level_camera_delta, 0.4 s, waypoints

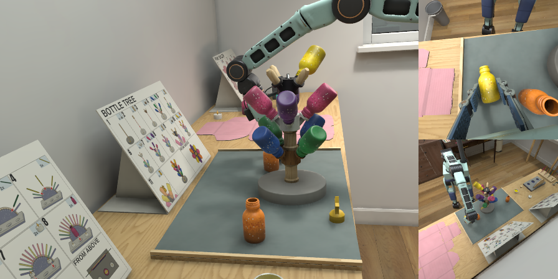R 194 414 1259, 42 91 -3, -5 -1 -100, 43. Base. Camera 458, -2 28 96, 100 8 0

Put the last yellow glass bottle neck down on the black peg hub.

R451366437469458518490
